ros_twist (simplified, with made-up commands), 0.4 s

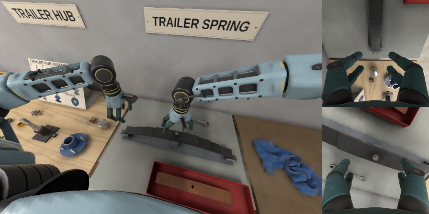R 396 7 165, 0 0 -100, -37 93 0, 111, tips 18 -64 132, 19 63 132, -19 63 132, -19 -62 132. L 379 260 211, 0 0 -100, -100 0 0, 56, tips 19 36 131, 19 -36 131, -19 -36 131, -19 36 131. Base. Camera 129 20 607, 63 15 -76, 23 -97 0

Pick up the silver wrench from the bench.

right_twist: {linear: {x: 0.010, y: -0.006, z: 0.001}, angular: {x: 0.00, y: 0.00, z: 0.33}}
right_gripper: {position: 0.097}
right_thumb: {thumb_x: 0.000, thumb_y: 0.031, thumb_z: 0.000}
right_index: {index_x: 0.000, index_y: -0.031, index_z: 0.001}
right_middle: {middle_x: 0.000, middle_y: -0.032, middle_z: 0.001}
right_ring: {ring_x: 0.000, ring_y: 0.032, ring_z: 0.001}
left_twist: {linear: {x: 0.000, y: 0.000, z: 0.000}, angular: {x: 0.00, y: 0.00, z: 0.00}}
left_gripper: {position: 0.057}
left_thumb: {thumb_x: 0.000, thumb_y: 0.000, thumb_z: 0.000}
left_index: {index_x: 0.000, index_y: 0.000, index_z: 0.000}
left_middle: {middle_x: 0.000, middle_y: 0.000, middle_z: 0.000}
left_ring: {ring_x: 0.000, ring_y: 0.000, ring_z: 0.000}
cmd_vel: {linear: {x: 0.000, y: 0.000}, angular: {z: 0.000}}
